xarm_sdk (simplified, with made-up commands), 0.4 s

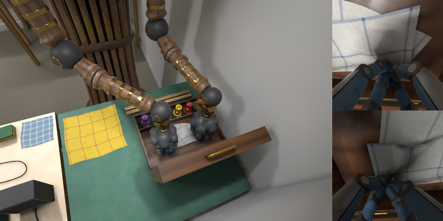R 609 145 35, 26 5 -96, 67 71 22, 0, tips 0 -9 179, 7 2 182, -7 11 177, -14 -1 178. L 609 338 36, 26 -6 -96, -67 71 -22, 0, tips 0 13 180, 11 2 182, 0 -5 182, -12 -2 181. Camera 839 -25 922, -43 25 -87, 35 93 9
right.set_servo_cartesian([608.8, 145.0, 35.0, 167.2, 8.5, 134.3])
right.set_gripper_position(1)
right.move_thumb(0.0, -8.6, 178.9)
right.move_index(7.4, 2.5, 182.2)
right.move_middle(-6.7, 11.3, 177.2)
right.move_ring(-13.9, -0.5, 178.2)
left.set_servo_cartesian([609.5, 338.2, 35.9, -167.0, 8.4, -134.4])
left.set_gripper_position(0)
left.move_thumb(0.0, 12.6, 180.1)
left.move_index(11.4, 2.4, 181.7)
left.move_middle(0.0, -5.4, 181.8)
left.move_ring(-12.5, -1.9, 180.9)

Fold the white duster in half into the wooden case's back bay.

right.set_servo_cartesian([615.1, 145.8, 52.5, 167.0, 8.4, 134.6])
right.set_gripper_position(198)
right.move_thumb(0.0, -31.9, 178.7)
right.move_index(32.5, -0.2, 178.3)
right.move_middle(0.7, 31.7, 179.0)
right.move_ring(-30.8, -0.3, 179.1)
left.set_servo_cartesian([608.2, 338.6, 33.8, -167.1, 8.4, -134.4])
left.move_thumb(0.0, -25.8, 150.3)
left.move_index(-41.6, -0.1, 130.5)
left.move_middle(-0.2, 51.2, 130.4)
left.move_ring(41.0, 0.0, 131.6)
